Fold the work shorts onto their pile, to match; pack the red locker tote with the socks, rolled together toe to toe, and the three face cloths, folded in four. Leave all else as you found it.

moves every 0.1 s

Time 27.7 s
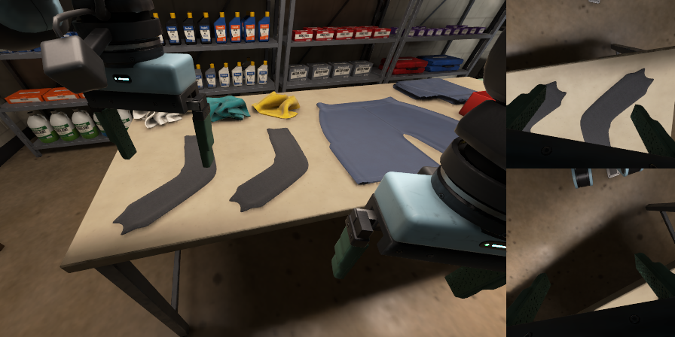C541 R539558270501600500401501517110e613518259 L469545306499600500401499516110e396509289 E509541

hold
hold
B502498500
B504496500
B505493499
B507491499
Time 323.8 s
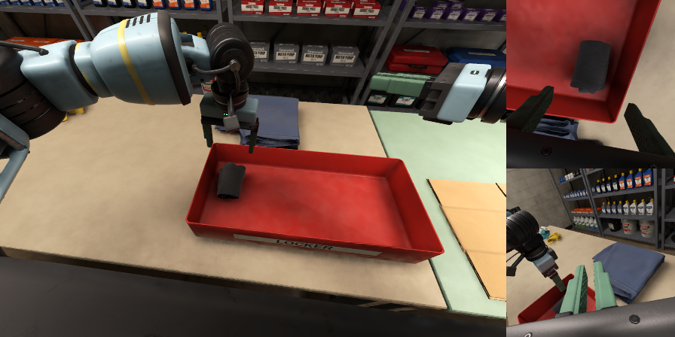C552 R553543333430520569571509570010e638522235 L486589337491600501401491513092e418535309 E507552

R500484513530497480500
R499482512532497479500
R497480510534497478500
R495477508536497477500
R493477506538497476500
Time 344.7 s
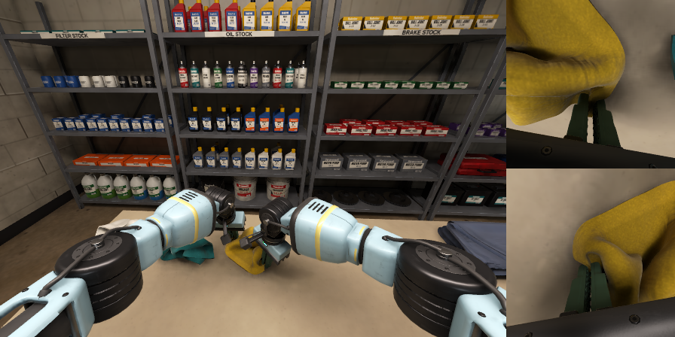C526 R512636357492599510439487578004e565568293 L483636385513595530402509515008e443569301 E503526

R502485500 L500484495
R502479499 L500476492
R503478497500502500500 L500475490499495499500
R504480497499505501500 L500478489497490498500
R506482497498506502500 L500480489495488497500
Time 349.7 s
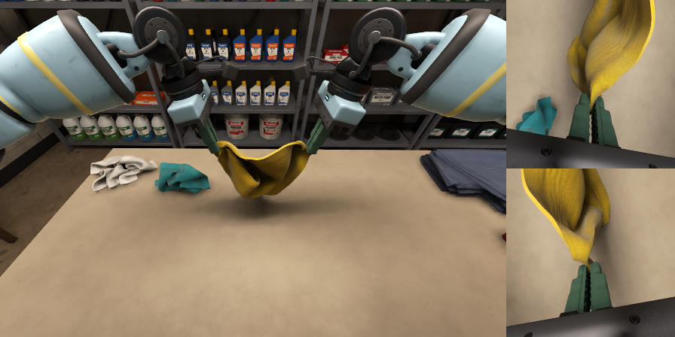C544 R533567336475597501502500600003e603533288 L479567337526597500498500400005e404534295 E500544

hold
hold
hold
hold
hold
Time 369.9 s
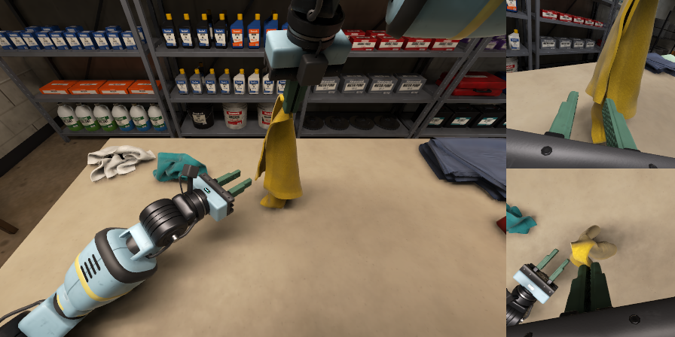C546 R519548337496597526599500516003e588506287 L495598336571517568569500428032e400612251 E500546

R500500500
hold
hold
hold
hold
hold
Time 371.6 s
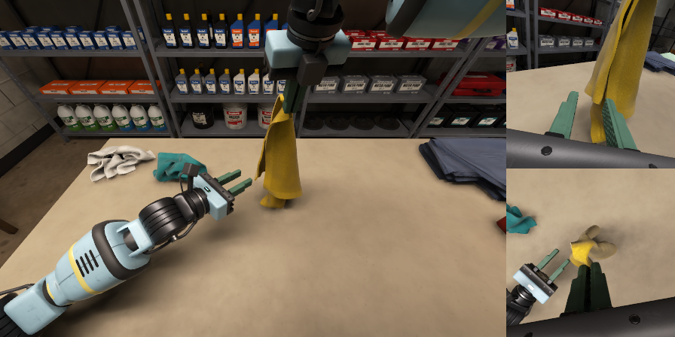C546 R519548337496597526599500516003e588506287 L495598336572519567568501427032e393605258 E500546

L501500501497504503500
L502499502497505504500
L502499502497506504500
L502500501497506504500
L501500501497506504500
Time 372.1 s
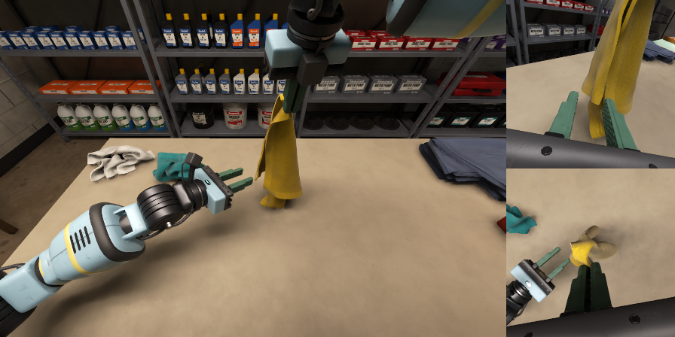C546 R519548337496597526599500516003e588506287 L496598337576527559561501421032e390597264 E500546

L502500501496506504500
L501500502496505504500
L501500501497505504500
L501500501498504503500
L501500501498503502500
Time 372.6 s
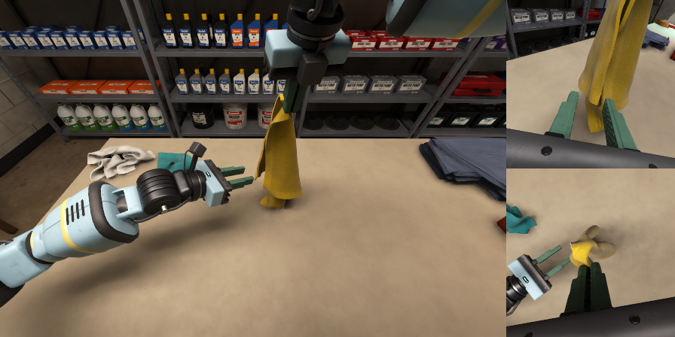C546 R519548337496597526599500516003e588506287 L497598338579535550554500416032e387587271 E500546

L501500500498502502500
hold
hold
L500500500
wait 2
L502501501
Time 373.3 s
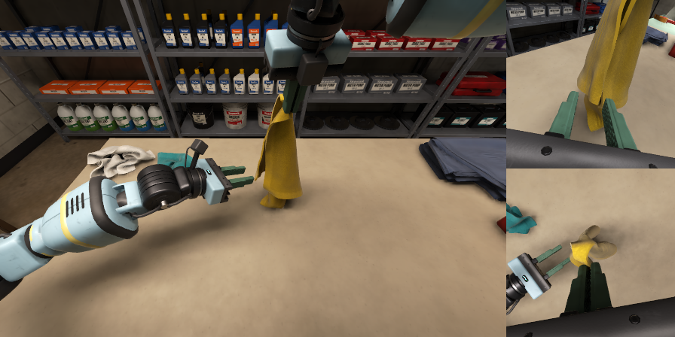C546 R519548337496597526599500516003e588506287 L497598338579537548552500415032e387586272 E500546

L504502503
L507503504
L509504505
L510505506
L510505507
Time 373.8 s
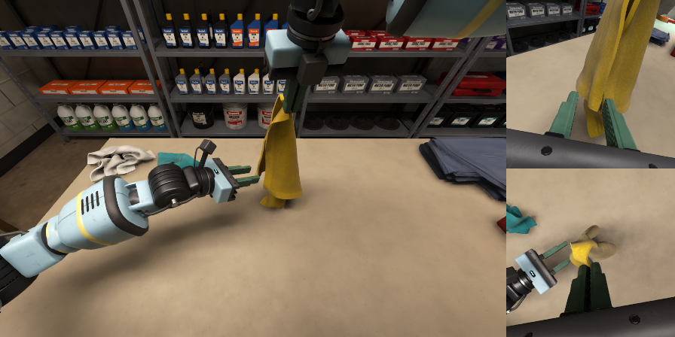C546 R519548337496597526599500516003e588506287 L502600341579537548552500415032e391587274 E500546

L510504506
L508504505
L506503504
L504502503
hold
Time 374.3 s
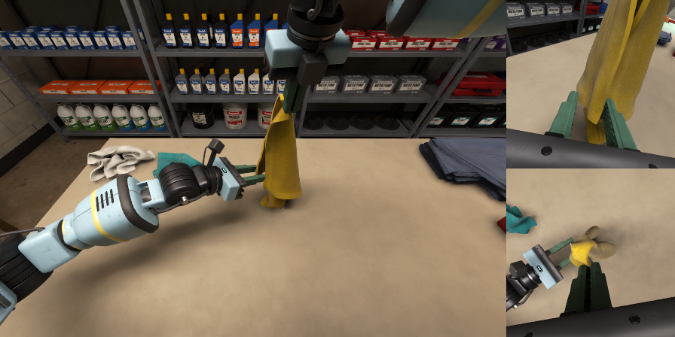C546 R519548337496597526599500516003e588506287 L505601343579537548552500415032e395589276 E500546

hold
hold
hold
hold
hold
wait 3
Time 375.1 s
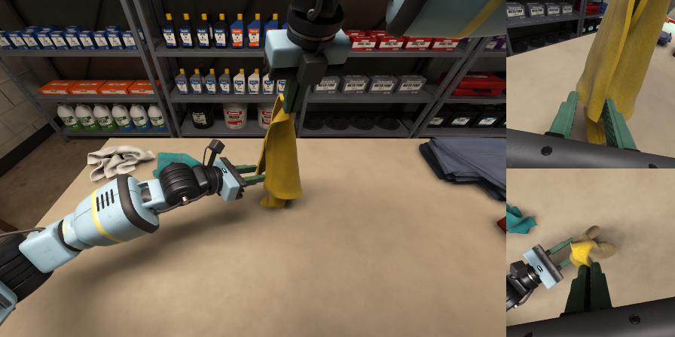C546 R519548337496597526599500516003e588506287 L505602343579537548552500415032e395589276 E500546

L500500500500500500489
hold
hold
hold
L500500500500500500489
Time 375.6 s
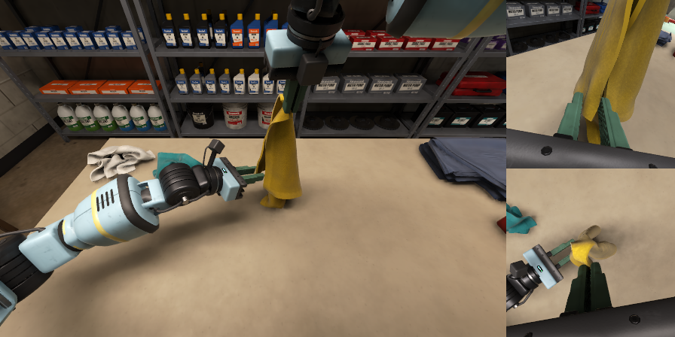C546 R519548337496597526599500516003e588506287 L505602343579537548552500415014e395589276 E500546

hold
hold
hold
L499500500500500500495
L499500500500500500495
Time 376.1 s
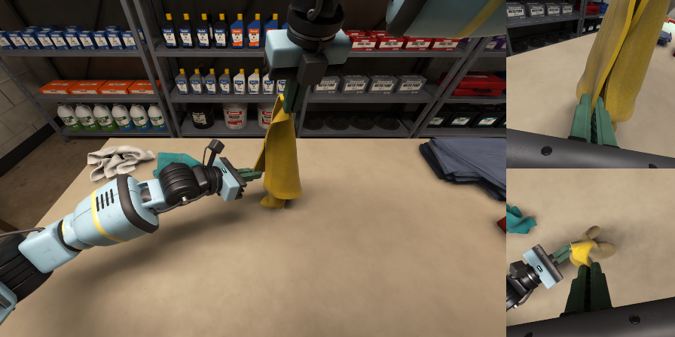C546 R519548337496597526599500516003e588506287 L505602343579537548552500415003e395589276 E500546

hold
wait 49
R501500500500498500500 L497498499500501501500
R501500500500496500500 L493497499499502503500
R502500500499493500500 L489496499498504505500
R503501500499490500500 L486495499497505506500
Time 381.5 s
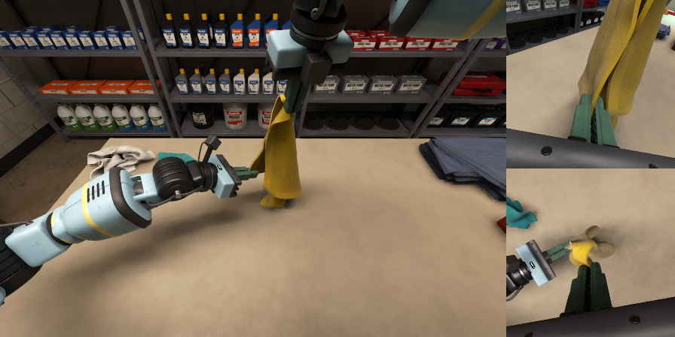C546 R520548337494597525597500524003e589507287 L501600342579542544549501413003e393585277 E500546

R504501500499489500500 L484493499496505506500
R504501500499488500500 L484492498496505507500
R504501500499487499500 L484490498497506508500
R504502500499486499500 L484490498497506508500
R504502500500486500500 L485489498496506508500
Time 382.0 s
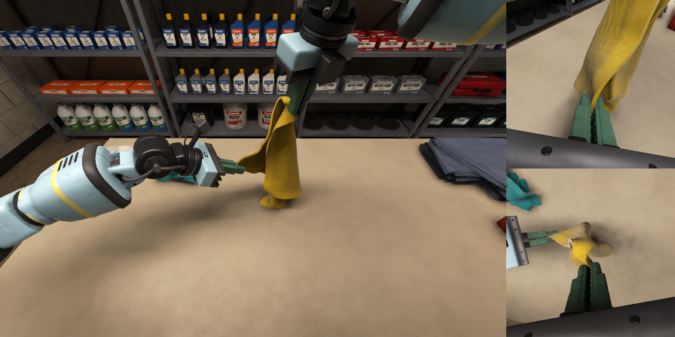C546 R522549337490597521590499544003e592510287 L493596342577554535541501409003e387573280 E500546

R504501500499486500500 L487488497496506508500
R505501500499487500500 L489487497496506508500
R505502500499487499500 L489487497496506508500
R505502500499486499500 L490486497497506509500
R505502500499487499500 L490485497497505510500
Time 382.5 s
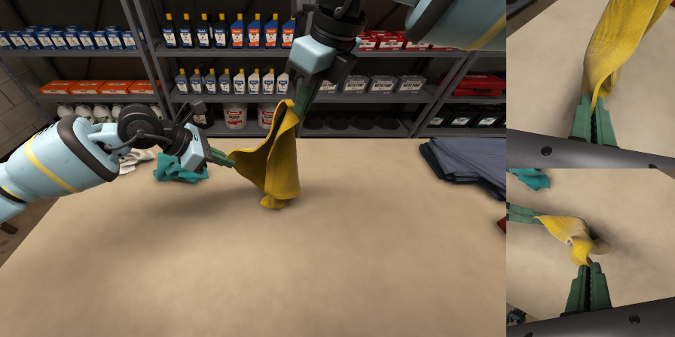C546 R524550336486598516576500565003e595513287 L487589340570567523531500405003e386564283 E500546

R506502500500487499500 L490483497497505511500e504477509
R506502500500487499500 L490482498497506511500e505476509
R506503500499487499500 L491481498498506511500
R505503500499487499500 L492481497498506511500
R505502500499486499500 L493480497497506510500
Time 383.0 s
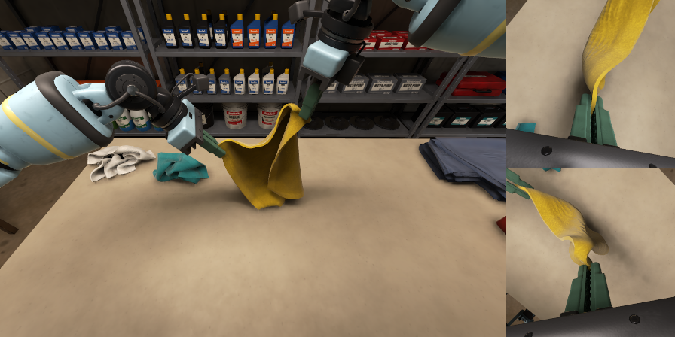C546 R527552336485598511559500581003e597516288 L482579339557581513520501402003e390553287 E500546

R506502500499486499500 L493479498497505510500
R506503500499487499500 L495480498498505511500
R506502500500487499500e501500500 L497481498498506511500
R505501500500487498500 L497481498498505511500
R505501500500487498500 L497481499499504511500
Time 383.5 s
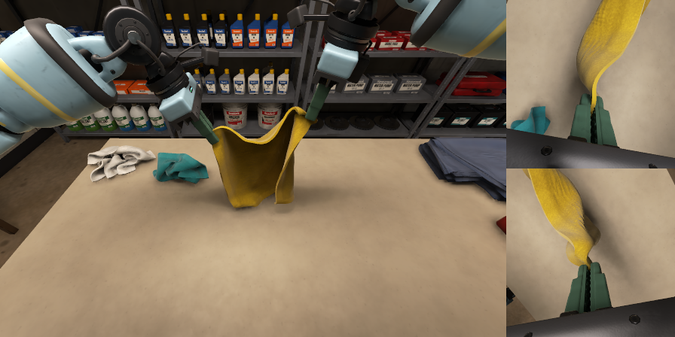C546 R530553337485599506535500594003e597517288 L479568338539592504510500401003e397542292 E500546

R505502500500487498500 L498482499500504511500
R506501500500487499500 L498482499499505511500
R506501500499487499500 L499481499499505511500
R505501500499487498500 L499481499499504511500
R503501500500488498500 L500484498500503509500
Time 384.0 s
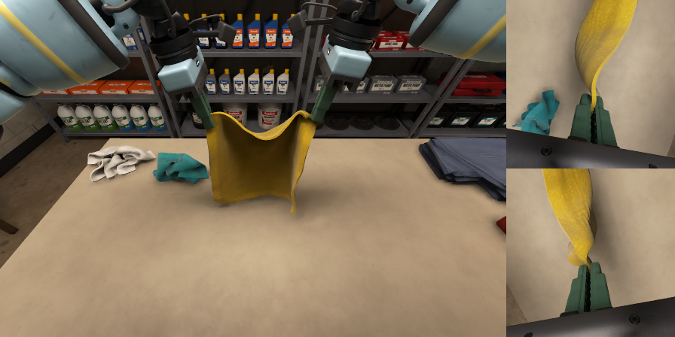C546 R533553336487599501511500599003e597519288 L478558338520598501502500400003e406531296 E500546

R503500500500490499500 L500487498500503508500
R503500500500493499500 L500491499500503506500e509486500
R502500500500495499500 L500493500500502504500e507488500
L500496500e504492500
R500500500500499500500
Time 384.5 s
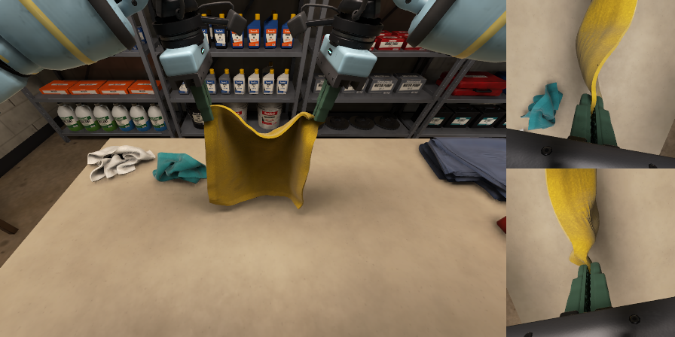C546 R534553336488599500502500600003e597519289 L478553337512599500499500400003e411525296 E500546

L500499500500500500500
L500500500
hold
hold
hold
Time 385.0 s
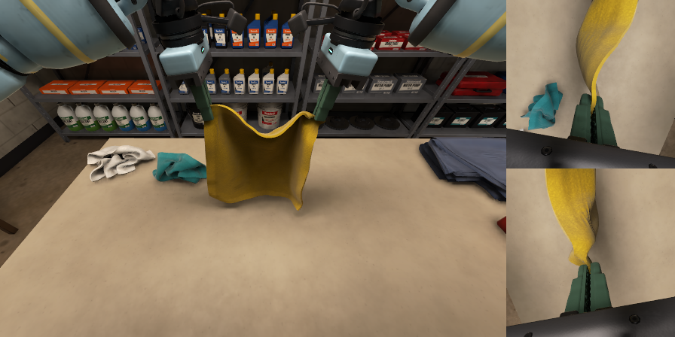C546 R534553336488599500502500600003e597519289 L478553337512599500499500400003e411524296 E500546

hold
hold
hold
hold
hold
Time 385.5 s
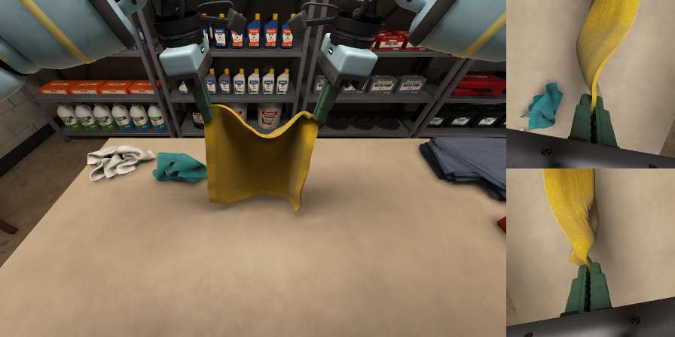C546 R534553336488599500502500600003e597519289 L478553337512599500499500400003e411524296 E500546

hold
hold
hold
hold
hold
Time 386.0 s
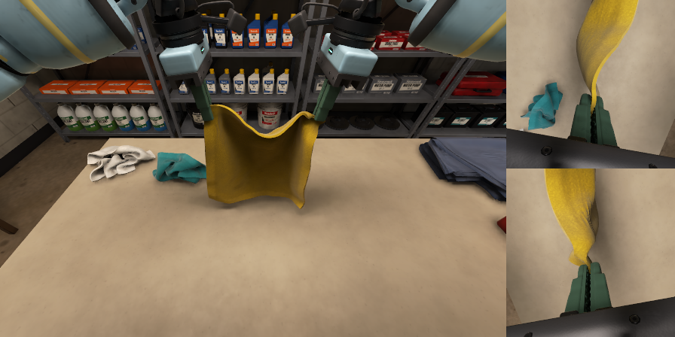C546 R534553336488599500502500600003e597519289 L478553337512599500499500400003e411524296 E500546

hold
hold
hold
hold
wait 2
L500500499
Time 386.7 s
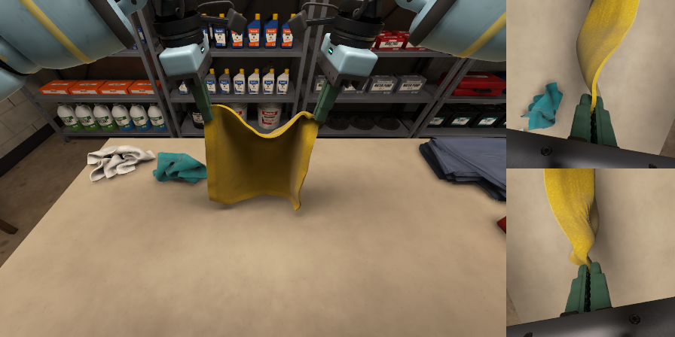C546 R534553336488599500502500600003e597519289 L478553337512599500499500400003e411524296 E500546

R503499496 L500499496
R506498492 L501498492
R509497486 L502497486
R511498481 L503498481
R513498478e520499488 L503498478
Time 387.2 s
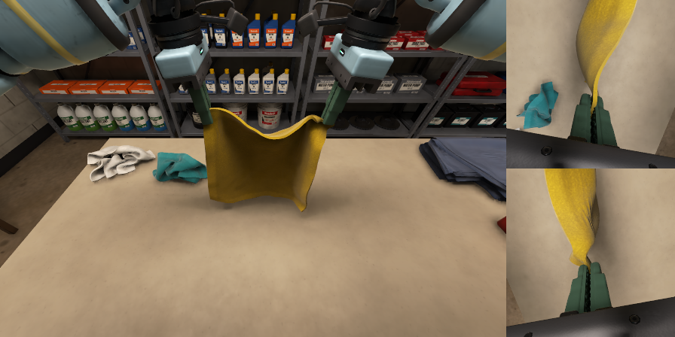C546 R538552331488599500502500600003e602519286 L479553332512599500499500400003e409524295 E500546

R513498476e521498486 L503498476
R513499475e520499486 L504499474
R512501474e519502487 L504502474
R512502474e519502486 L504502474
R511503474 L504503474
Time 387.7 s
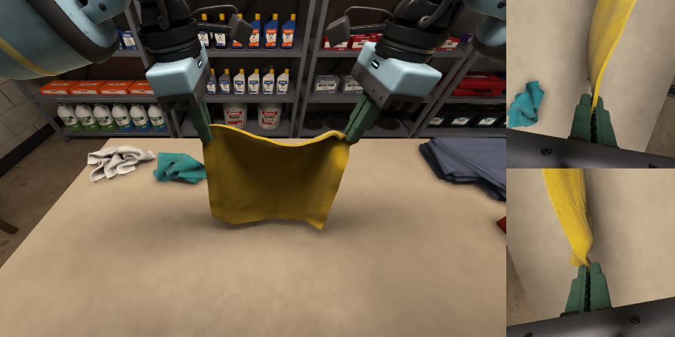C546 R544553317488599501502499600003e613519278 L480553318512599500499501400003e405524293 E500546

R509505477 L504505477
R506504481 L504505481
R504504486 L503504486
R503503490 L502503490
R502501495
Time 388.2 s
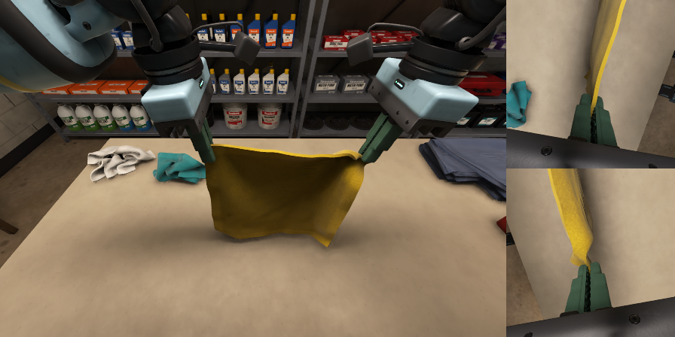C546 R547555308488599501502500600003e619521274 L482555309512599500499500400003e403524293 E500546

R501500498
R500500500 L500500500
hold
hold
hold
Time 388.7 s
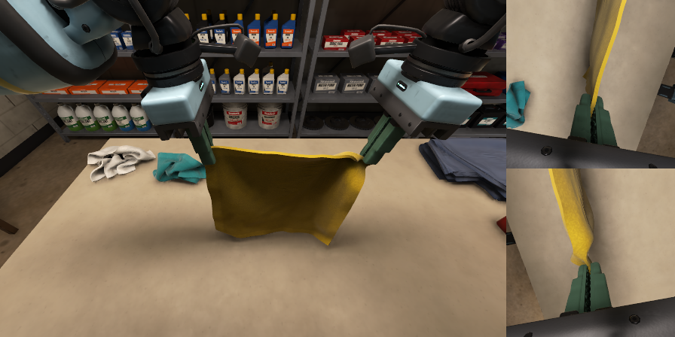C546 R548555308488599500502500600003e619521273 L482555308513599500499500400003e403525293 E500546

hold
hold
hold
hold
hold
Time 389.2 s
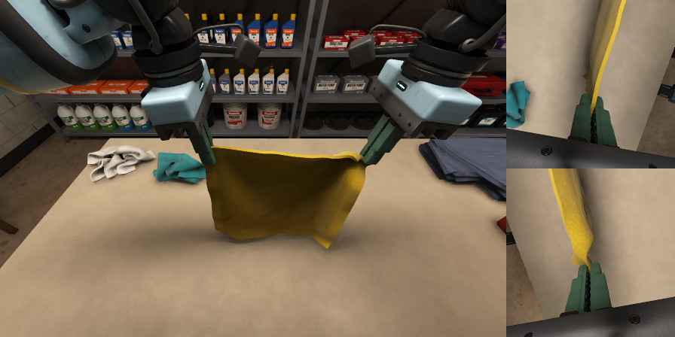C546 R547555308488599500502500600003e619521273 L482555308513599500499500400003e403525293 E500546

hold
hold
hold
hold
hold
